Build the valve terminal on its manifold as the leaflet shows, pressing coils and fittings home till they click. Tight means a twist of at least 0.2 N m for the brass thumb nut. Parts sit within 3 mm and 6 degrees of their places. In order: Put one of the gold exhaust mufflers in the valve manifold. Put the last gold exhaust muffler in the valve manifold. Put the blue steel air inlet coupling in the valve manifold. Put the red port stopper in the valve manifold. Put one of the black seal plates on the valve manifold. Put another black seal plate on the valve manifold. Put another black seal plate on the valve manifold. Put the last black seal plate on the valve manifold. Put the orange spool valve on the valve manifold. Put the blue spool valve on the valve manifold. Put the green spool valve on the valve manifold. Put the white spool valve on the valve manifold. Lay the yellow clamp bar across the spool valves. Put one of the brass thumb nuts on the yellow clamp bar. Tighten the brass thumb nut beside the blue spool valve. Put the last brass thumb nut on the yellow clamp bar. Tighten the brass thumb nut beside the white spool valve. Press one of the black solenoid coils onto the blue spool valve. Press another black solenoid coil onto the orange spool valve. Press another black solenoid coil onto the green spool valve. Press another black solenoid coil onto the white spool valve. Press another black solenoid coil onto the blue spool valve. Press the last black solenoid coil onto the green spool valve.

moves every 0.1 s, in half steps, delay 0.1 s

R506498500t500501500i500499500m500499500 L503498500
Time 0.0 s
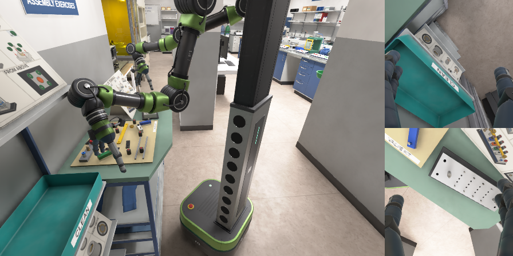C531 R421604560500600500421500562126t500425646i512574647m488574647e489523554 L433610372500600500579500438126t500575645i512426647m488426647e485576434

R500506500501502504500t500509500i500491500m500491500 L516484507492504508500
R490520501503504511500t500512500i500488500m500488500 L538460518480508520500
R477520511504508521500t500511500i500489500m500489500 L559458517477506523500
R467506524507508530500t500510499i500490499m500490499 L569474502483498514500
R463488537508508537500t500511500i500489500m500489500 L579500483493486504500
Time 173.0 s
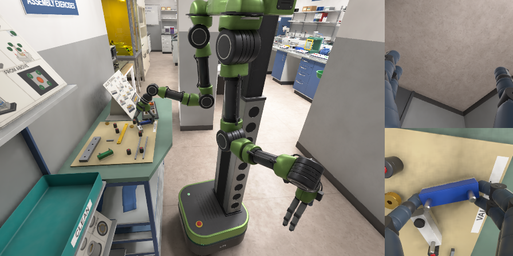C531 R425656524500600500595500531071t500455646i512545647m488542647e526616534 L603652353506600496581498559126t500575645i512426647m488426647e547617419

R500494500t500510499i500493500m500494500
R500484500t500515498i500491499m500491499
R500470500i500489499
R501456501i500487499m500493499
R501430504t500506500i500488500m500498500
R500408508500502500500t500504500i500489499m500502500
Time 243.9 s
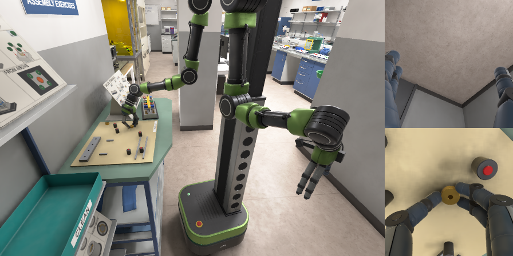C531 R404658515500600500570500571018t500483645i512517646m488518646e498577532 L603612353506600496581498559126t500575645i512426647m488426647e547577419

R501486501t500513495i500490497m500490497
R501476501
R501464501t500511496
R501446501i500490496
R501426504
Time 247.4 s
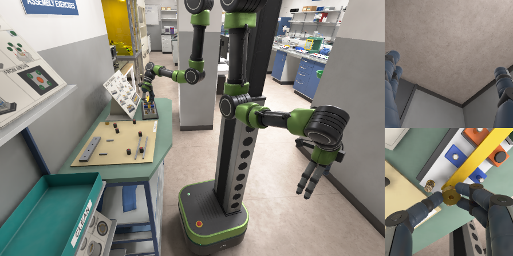C531 R424637563500600500550500587015t500484645i512517646m488517646e507577535 L603612353506600496581498559126t500575645i512426647m488426647e547577419

R500510503
R501510501
R503512500
R503514500
R501512501
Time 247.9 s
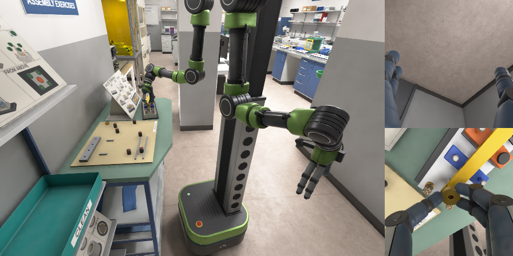C531 R425639563500600500550500587015t500484645i512516646m488516646e507577535 L603612353506600496581498559126t500575645i512426647m488426647e547577419

hold
Ri500491497m500492497
hold
hold
R500504503500546500500t500516494i500487496m500489496
R500504503500590500500t500517493i500487495m500488496
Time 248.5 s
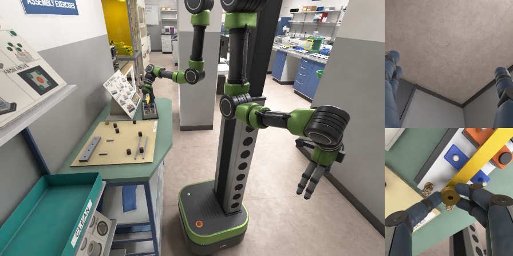C531 R424640563500600500551500586015t500484645i512516645m488516645e508577535 L603612353506600496581498559126t500575645i512426647m488426647e547577419

R500502503500624500500
R500502503500634500500m500488496
R500502503499634501500
R500502503500628503500
R500502503501596504500
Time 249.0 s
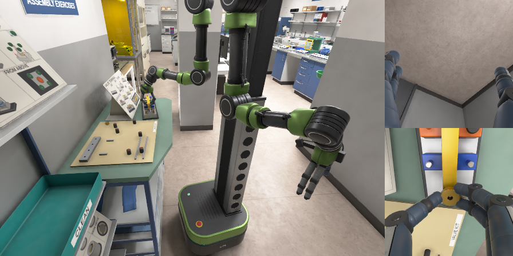C531 R424640564502600500599498517014t500484645i512515645m488515645e519577529 L603613353506600496581498559126t500575645i512426647m488426647e547577419

R500502500501556504500
hold
hold
hold
hold
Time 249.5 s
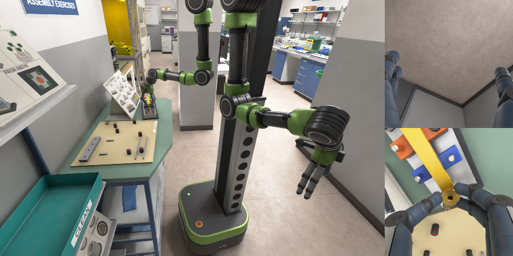C531 R424640564500600500599500484014t500484645i512515645m488515645e521577529 L603612353506600496581498559126t500575645i512426647m488426647e547577419

R501502501500498500500t500511496i500491497m500492497
R501502501500490500500t500503499i500498499m500498499
R503502500499456499500t500499500i500501500m500501500
R503504500499418499500t500498500i500502500m500502500
R503504500500388500500t500498500i500502500m500503500
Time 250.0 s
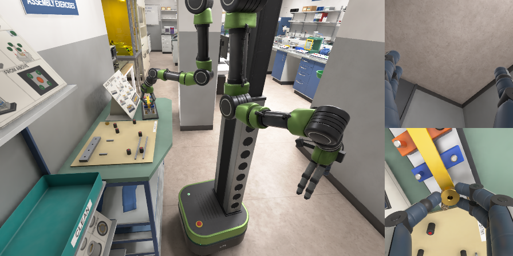C531 R424640564501600500600499504019t500481645i512517645m488516645e520577529 L603612353506600496581498559126t500575645i512426647m488426647e547577419

R500502500499370501500i500502500
R499498499499362501500i500501500m500501500
R497496500499358501500t500501499
R500498500499356501500
R500498500497358500500
